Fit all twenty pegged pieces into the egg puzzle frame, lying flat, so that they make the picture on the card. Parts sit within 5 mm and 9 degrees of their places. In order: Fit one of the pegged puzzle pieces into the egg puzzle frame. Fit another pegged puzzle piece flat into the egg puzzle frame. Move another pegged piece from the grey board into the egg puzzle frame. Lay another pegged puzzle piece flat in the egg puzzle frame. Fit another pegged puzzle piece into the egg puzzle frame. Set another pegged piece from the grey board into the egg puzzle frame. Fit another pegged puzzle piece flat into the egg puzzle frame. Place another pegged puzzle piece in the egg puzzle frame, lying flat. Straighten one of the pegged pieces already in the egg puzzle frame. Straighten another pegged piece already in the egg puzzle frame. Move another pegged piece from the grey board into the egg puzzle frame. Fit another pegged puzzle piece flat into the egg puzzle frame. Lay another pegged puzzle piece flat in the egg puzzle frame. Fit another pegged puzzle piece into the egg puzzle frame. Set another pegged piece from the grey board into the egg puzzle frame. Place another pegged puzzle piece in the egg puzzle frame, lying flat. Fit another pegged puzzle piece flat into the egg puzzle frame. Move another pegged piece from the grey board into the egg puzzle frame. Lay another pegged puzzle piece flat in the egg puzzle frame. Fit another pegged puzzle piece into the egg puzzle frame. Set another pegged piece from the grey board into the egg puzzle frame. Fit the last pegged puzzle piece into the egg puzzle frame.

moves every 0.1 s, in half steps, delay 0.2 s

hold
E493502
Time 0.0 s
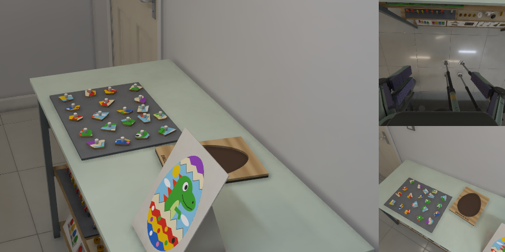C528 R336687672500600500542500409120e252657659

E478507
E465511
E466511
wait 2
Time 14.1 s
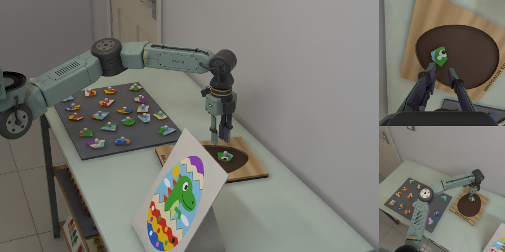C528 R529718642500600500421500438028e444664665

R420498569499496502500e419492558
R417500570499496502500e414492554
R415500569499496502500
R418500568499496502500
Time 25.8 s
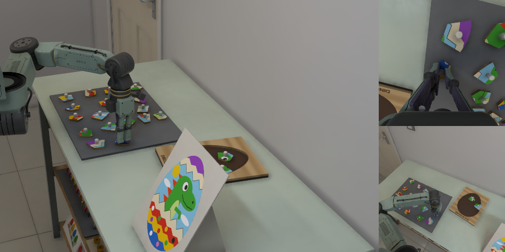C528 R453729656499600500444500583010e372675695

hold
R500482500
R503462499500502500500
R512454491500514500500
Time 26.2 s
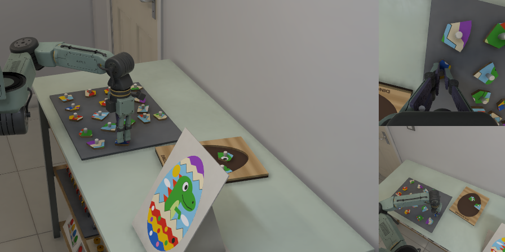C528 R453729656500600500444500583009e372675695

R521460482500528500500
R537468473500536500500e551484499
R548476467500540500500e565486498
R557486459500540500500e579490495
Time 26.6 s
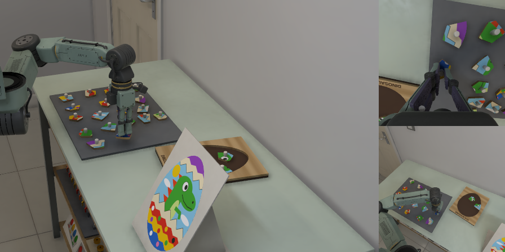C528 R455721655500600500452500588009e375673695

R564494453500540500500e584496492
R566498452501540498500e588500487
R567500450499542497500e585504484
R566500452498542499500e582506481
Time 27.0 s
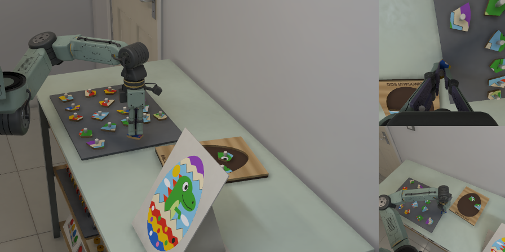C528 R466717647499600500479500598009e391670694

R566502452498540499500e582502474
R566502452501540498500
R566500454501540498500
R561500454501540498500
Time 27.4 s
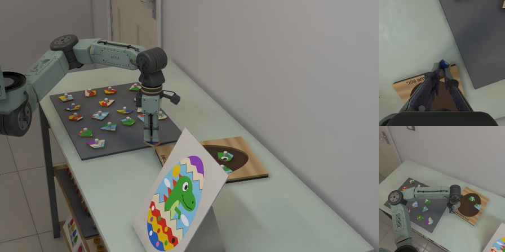C528 R480717636499600500508501600009e409671690

R556504458501540498500
R547506464499542497500e548504473
R535510474498538499500e535504479
R523514485500530500500
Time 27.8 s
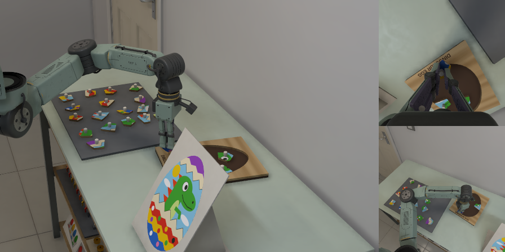C528 R491717628499600500533500594009e424672683

R513516492501520498500
R506514496501510498500
R501510498
R500506500
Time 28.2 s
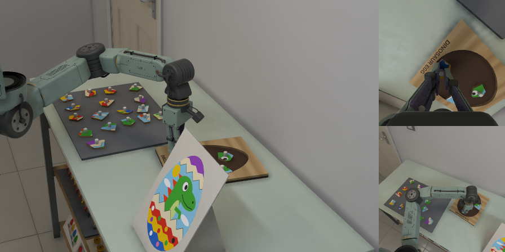C528 R498720623500600500556500583009e429673680

hold
hold
hold
R500516500
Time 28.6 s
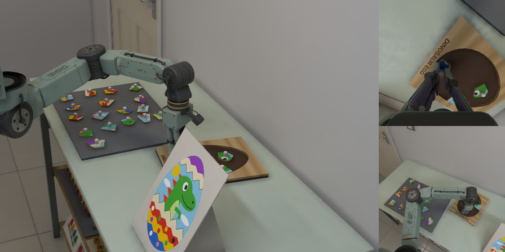C528 R498722623500600500558500582009e430674680

R498530499
R498532499
R500524500
R500518500
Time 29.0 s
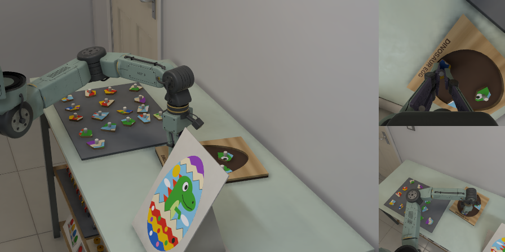C528 R498725623500600500557500582009e430676680

R500512500500500500511
R500506500
Re497494501
hold
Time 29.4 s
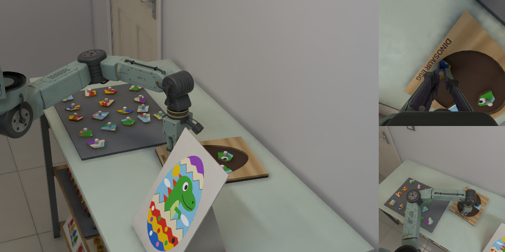C528 R498729623500600500557500582011e429679680

hold
hold
R500480500
R499462502500500500508
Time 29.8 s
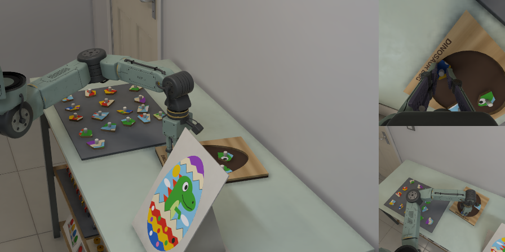C528 R498729623500600500557500582020e429678680

R498452518
R493458536500498500500
R491470543
R491484542500498500500e494570511
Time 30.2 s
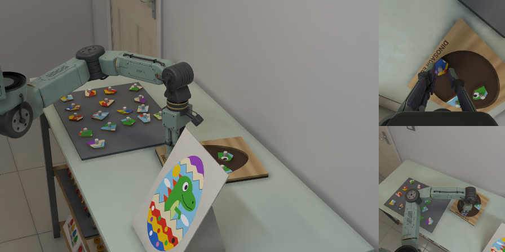C528 R498721625500600500557500582028e429675680

R495494532
R495504519499498502500
hold
hold
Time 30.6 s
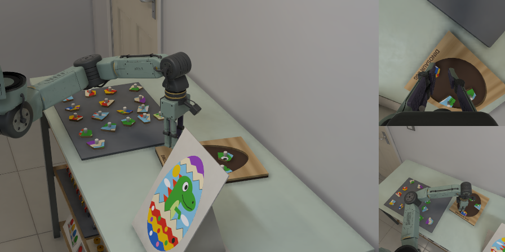C528 R496718633500600500556500583028e426684683

hold
hold
hold
R499498508500486500500e500506500
R498496516500470500500e490484505
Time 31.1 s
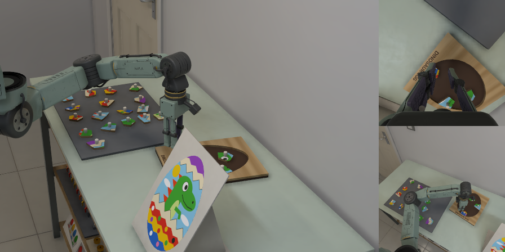C528 R496719633500600500556500583028e425684683

R495494526500462500500e474456512
R492492533500460500500e463432514
R489494541500460500500e458440515
R490498545500460500500e464464512
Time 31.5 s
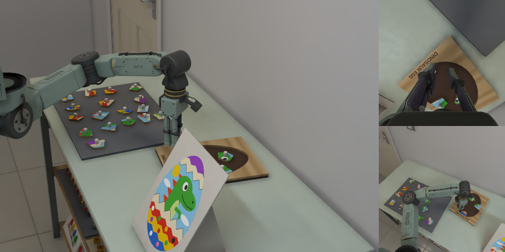C528 R496718636500600500541500591028e423680684

R492498546500462500500e467488514
R492498546500462500500e472496511
R492498546500462500500e472496511
R489500547500460500500
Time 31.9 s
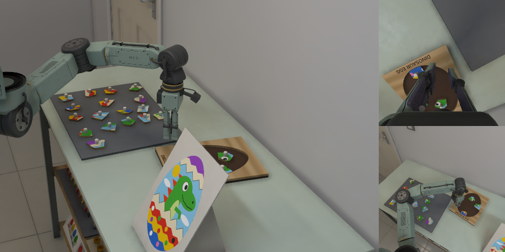C528 R494717645500600500514500599028e415672687

R490500545500462500500
R490500545500462500500
R492500546502460501500
R490500545502460501500e476492506
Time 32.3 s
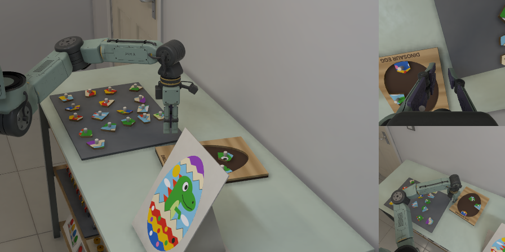C528 R492717655500600500486500599028e410672690

R490500545500462500500e472490507
R489500547500460500500
R490500545500462500500
R490500545500462500500
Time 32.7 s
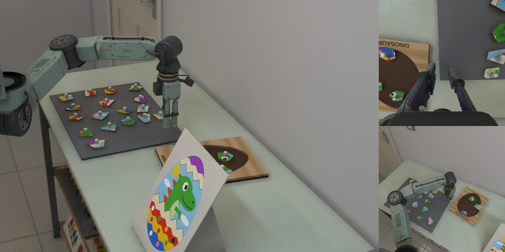C528 R490717664500600500459500591028e405671691

R490500545500462500500
R490500545502462501500e480492503
R492502546502460501500e482490502
R492500546500460500500
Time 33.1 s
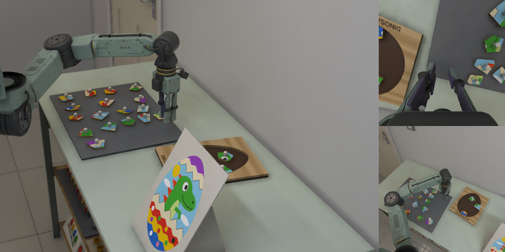C528 R488717674500600499435500576028e400671692

R490498545500462500500
R490500545500462500500
R490500545502462501500
R489500547502462501500e487494502
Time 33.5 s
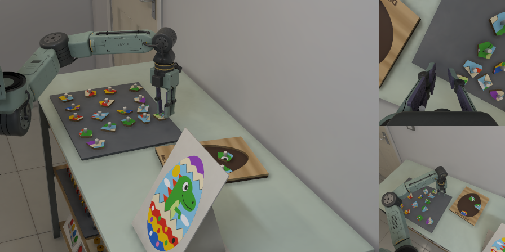C528 R486717683500600500416500555028e397670693

R489500547500460500500e485490501
R490500545500460500500
R493502542500462500500
R492504540500462500500
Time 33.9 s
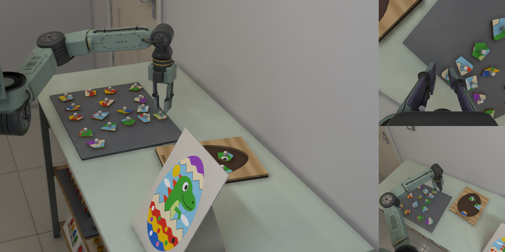C528 R484717692499600500406499533028e394669693

R492510533500460500500
R495514526502462501500
R498518516502470501500e496502501
R499518508501482498500e497500501
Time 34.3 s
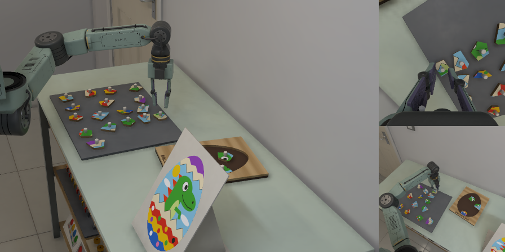C528 R482718701500600499400500502028e393670694

R499514504501490498500
R500510500
hold
hold
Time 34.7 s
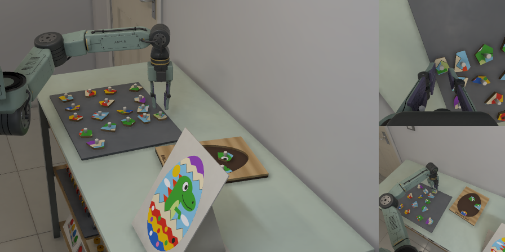C528 R481721703500600500401500486028e392670694

hold
R499514502
R499528502
R497532501
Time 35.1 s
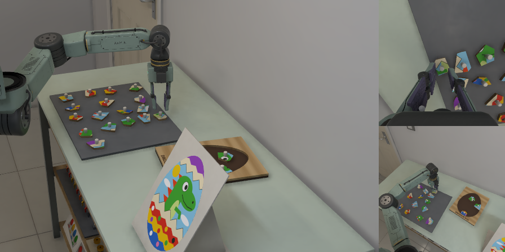C528 R482722703500600500401500486028e392671694

R498526499500500500472
R500516500
R500510500
hold
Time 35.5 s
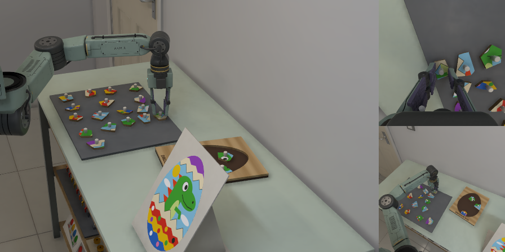C528 R481728703500600500401500486025e392674695

hold
hold
R500480500
R503462499500502500500e506476496
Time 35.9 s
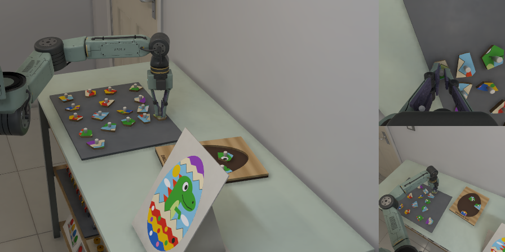C528 R481729703500600500401500486010e391674695

R507452488500514500500
R511458474499528502500
R519468460499536502500
R525476448500538500500
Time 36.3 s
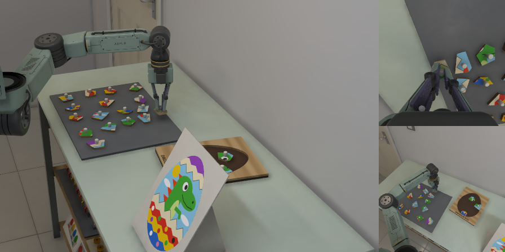C528 R482722702500600500400500492009e392671694

R530486436500538500500e526490492
R534494429500540500500e533490491
R535498428500540500500
R534500429498538499500
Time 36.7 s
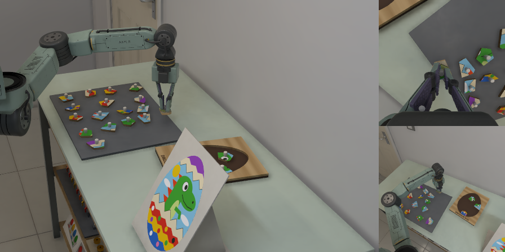C528 R487717691500600500402500519009e397669693

R534500429498538499500
R535500428498538499500e543498486
R533500427500538500500
R532500429500538500500
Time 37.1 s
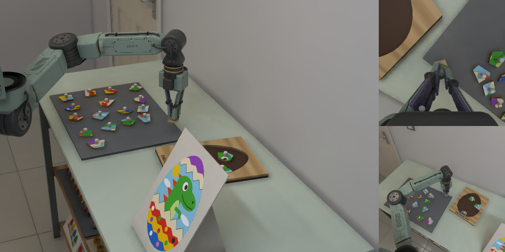C528 R494717676500600500411500546009e405669691

R535502428500540500500
R536500426500540500500e549498477
R535500428498538499500e549496475
R532500429498538499500
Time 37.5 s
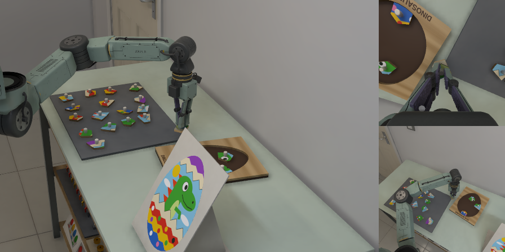C528 R500717663499600500425499566009e415670687

R534500429498538499500
R535500428501538498500
R535500428501538498500e551498465
R532500429500540500500e550494463
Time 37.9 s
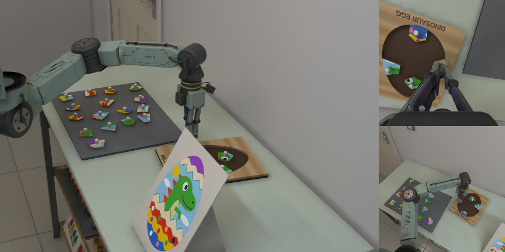C528 R509717646499600500449500586009e425670682

R531500433500540500500
R529502438498538499500
R525508449499536497500
R518512462501536498500
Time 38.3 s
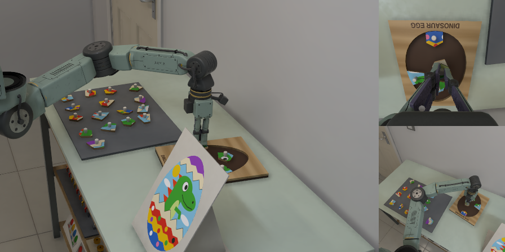C528 R514717633499600500472500596009e436669674

R511514474500530500500
R505516485500520500500e509504493
R502516494500510500500
R501510498
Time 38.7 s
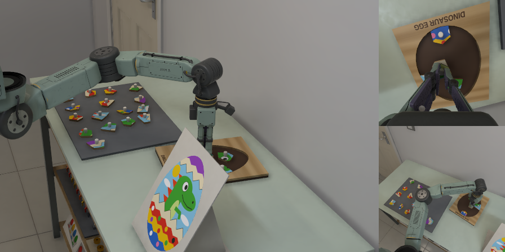C528 R519720624500600500498500600009e441672669

R500506500
hold
hold
hold
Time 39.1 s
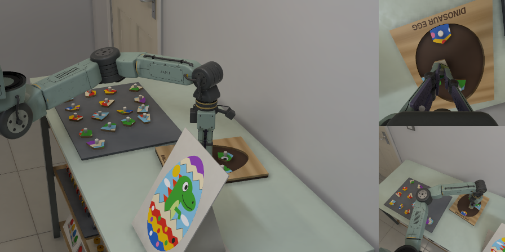C528 R519722623500600500501500600009e442673669

R501514503
R503528503500502500500
R503532503
R502524501
R500516500
